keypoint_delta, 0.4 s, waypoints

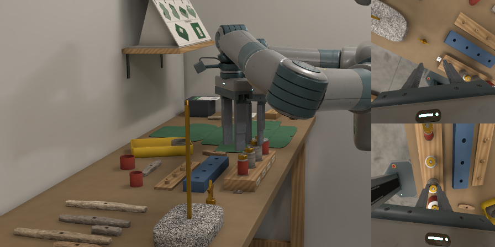R 192 397 1764, 0 100 0, -86 0 50, 25. L 113 347 1517, 0 100 0, -33 0 95, 65. Base. Camera 1290, 0 19 98, 100 2 0

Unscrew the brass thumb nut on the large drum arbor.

R500500500517501503483501499 L500500501499500499501500499 B500500500
